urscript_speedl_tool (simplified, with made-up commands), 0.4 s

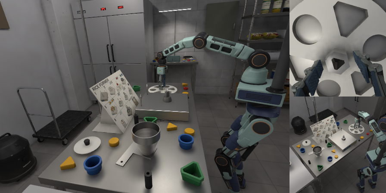R 140 457 1338, 0 100 0, 53 1 85, 69. Base. Camera 502, -2 38 92, 100 6 0

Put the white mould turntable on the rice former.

speedl(in_tool([-0.001, 0.000, 0.014, 0.00, 0.00, 0.00]), a=5)
rq_move(127)
set_base([0.000, 0.000, 0.000])
